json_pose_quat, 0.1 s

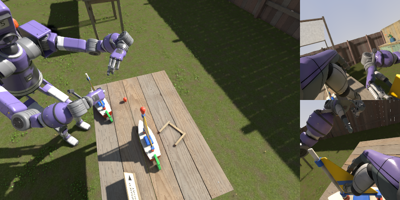R 541 72 148, -65 46 -60, 59 81 -2, 21, tips 15 28 124, 24 65 125, 6 65 125, -10 40 66. L 631 150 273, -5 -65 -76, -36 72 -59, 53, tips 14 -6 127, 17 -91 128, 5 -57 110, -10 -40 66. Base. Camera 1090 -319 812, -27 56 -79, 91 42 -1
{"right": {"position": [0.541, 0.072, 0.148], "rotation": [0.428, -0.279, -0.850, -0.131], "gripper": 0.021, "thumb": [0.015, 0.028, 0.124], "index": [0.024, 0.065, 0.125], "middle": [0.006, 0.065, 0.125], "ring": [-0.010, 0.040, 0.066]}, "left": {"position": [0.631, 0.150, 0.273], "rotation": [0.085, 0.161, -0.924, 0.336], "gripper": 0.053, "thumb": [0.014, -0.006, 0.127], "index": [0.017, -0.091, 0.128], "middle": [0.005, -0.057, 0.110], "ring": [-0.010, -0.040, 0.066]}, "base": [0.000, 0.000, 0.000]}

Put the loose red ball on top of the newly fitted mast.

{"right": {"position": [0.541, 0.072, 0.149], "gripper": 0.022}, "left": {"gripper": 0.096, "thumb": [0.015, 0.012, 0.123], "index": [0.023, -0.106, 0.125], "middle": [0.007, -0.105, 0.126]}}
